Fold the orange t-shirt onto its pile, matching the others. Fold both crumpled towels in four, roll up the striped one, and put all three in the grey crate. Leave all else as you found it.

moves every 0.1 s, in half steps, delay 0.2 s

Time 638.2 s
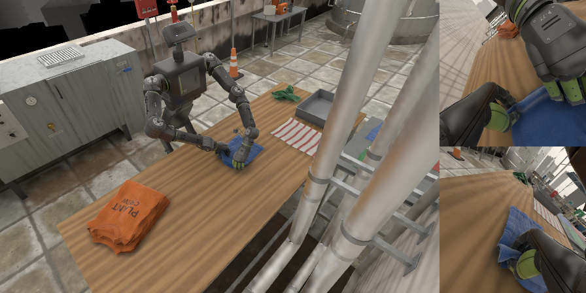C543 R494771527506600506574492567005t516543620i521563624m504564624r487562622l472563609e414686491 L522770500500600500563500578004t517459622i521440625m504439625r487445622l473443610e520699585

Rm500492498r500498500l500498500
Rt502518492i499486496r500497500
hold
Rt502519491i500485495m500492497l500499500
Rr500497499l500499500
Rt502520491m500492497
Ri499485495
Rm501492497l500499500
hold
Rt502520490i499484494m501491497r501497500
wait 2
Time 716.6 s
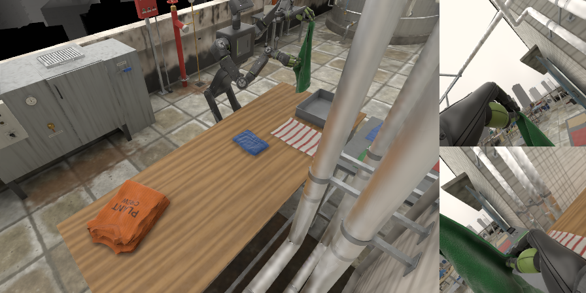C543 R630679662598515492493493401000t514539626i522553627m505551626r488547621l472549609e534724664 L644621674575545451463589525000t514461625i522450626m504447626r488453622l472451609e621612777

hold
hold
hold
hold
hold
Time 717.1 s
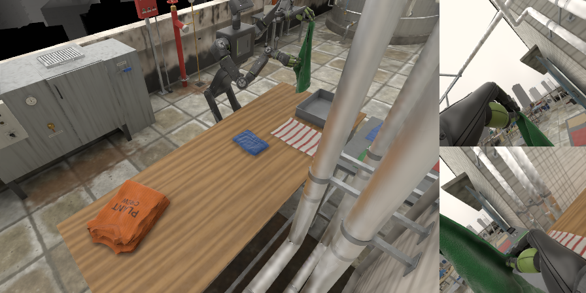C543 R630679662598515492493493401000t514539626i522553627m505551626r488547621l472549609e534724664 L644621674575545451463589525000t514461625i522450626m504447626r488453622l472451609e621612777

hold
hold
R492496497497500503500 L497500503
R486494494492498506500 L496502507500500503500
R477490492487498510500 L497506511501502504500
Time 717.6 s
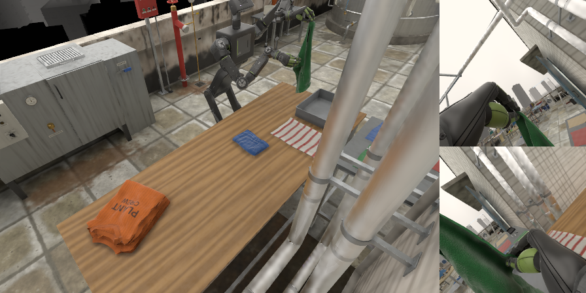C543 R630679662598516492493492401000t514539626i522553627m505551626r488547621l472549609e534724664 L644621674575545451463589525000t514461625i522450626m504447626r488453622l472451609e621612777

R472490489484498516500e486484466 L497508514501502504500
R470488487483498517500 L497510517501502504500
R472488486480496517500 L496510516501502504500
R473488487482496516500 L497510514503502506500
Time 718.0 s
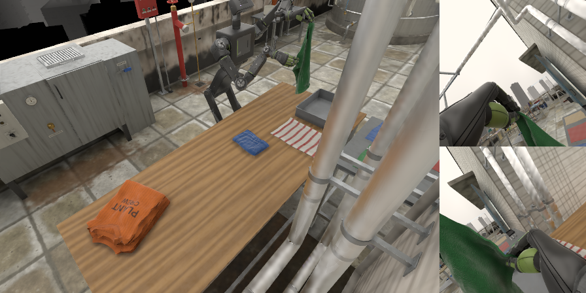C543 R625678659596525491496480402000t514539626i521554627m505551626r488547621l472549609e531721657 L644624677572548450460588526000t514461625i522450626m504447626r488453622l472451609e623614780

R472488489483498517500 L497512514503502506500
R472488489483498517500 L497512514501502504500
R473486490482496516500 L497512514501502504500
R475484492482496516500e484472468 L494514514504502504500
